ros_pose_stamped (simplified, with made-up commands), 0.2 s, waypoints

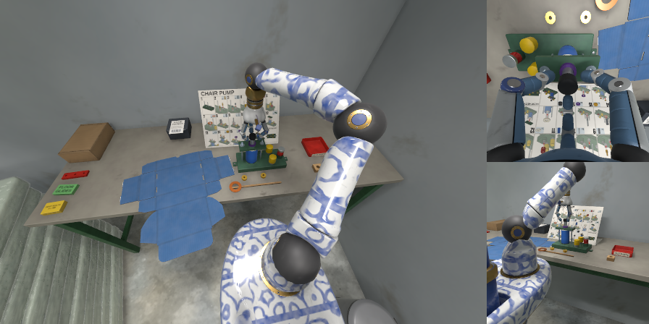R 535 7 196, 1 0 -100, 54 84 1, 45, tips 0 -31 147, 26 15 147, -27 16 147. Base. Head -10 51. Camera 15 138 678, 61 -11 -78, -17 -99 0
pose: {position: {x: 0.5354, y: 0.0065, z: 0.1956}, orientation: {x: 0.280, y: 0.960, z: 0.003, w: 0.004}}
gripper: {position: 0.0453}
thumb: {thumb_x: 0.0000, thumb_y: -0.0306, thumb_z: 0.1465}
index: {index_x: 0.0262, index_y: 0.0150, index_z: 0.1465}
middle: {middle_x: -0.0269, middle_y: 0.0157, middle_z: 0.1468}
base: {forward: 0.0000, left: 0.0000, turn_left: 0.000}
head: {pan: -0.171, tilt: 0.897}

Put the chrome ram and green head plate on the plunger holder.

pose: {position: {x: 0.5355, y: 0.0066, z: 0.1784}, orientation: {x: 0.280, y: 0.960, z: 0.003, w: 0.004}}
gripper: {position: 0.0456}
thumb: {thumb_x: 0.0000, thumb_y: -0.0310, thumb_z: 0.1465}
index: {index_x: 0.0263, index_y: 0.0150, index_z: 0.1465}
middle: {middle_x: -0.0269, middle_y: 0.0158, middle_z: 0.1467}
head: {pan: -0.173, tilt: 0.894}
